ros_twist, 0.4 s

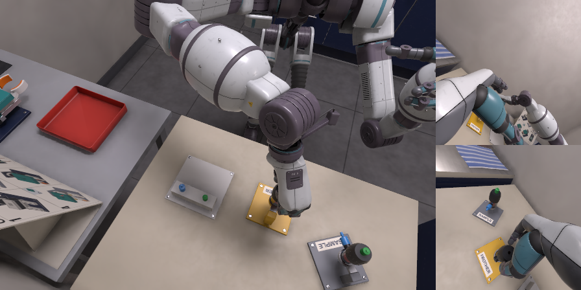R 844 -97 135, -25 -4 -97, 93 28 -25, 31, tips 21 22 153, 21 94 155, 9 54 93. L 629 113 362, 8 -100 -5, -99 -8 -6, 119, tips 21 13 152, 30 -130 154, 6 -130 154. Camera 1098 -239 744, -52 -5 -85, -12 99 2

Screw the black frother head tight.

right_twist: {linear: {x: -0.001, y: 0.009, z: 0.001}, angular: {x: 0.00, y: -0.01, z: 1.75}}
right_gripper: {position: 0.031}
right_thumb: {thumb_x: 0.000, thumb_y: 0.000, thumb_z: 0.000}
right_index: {index_x: 0.000, index_y: 0.000, index_z: 0.000}
right_middle: {middle_x: 0.000, middle_y: 0.000, middle_z: 0.000}
left_twist: {linear: {x: 0.000, y: 0.000, z: 0.000}, angular: {x: 0.00, y: 0.00, z: 0.00}}
left_gripper: {position: 0.119}
left_thumb: {thumb_x: 0.000, thumb_y: 0.000, thumb_z: 0.000}
left_index: {index_x: 0.000, index_y: 0.000, index_z: 0.000}
left_middle: {middle_x: 0.000, middle_y: 0.000, middle_z: 0.000}
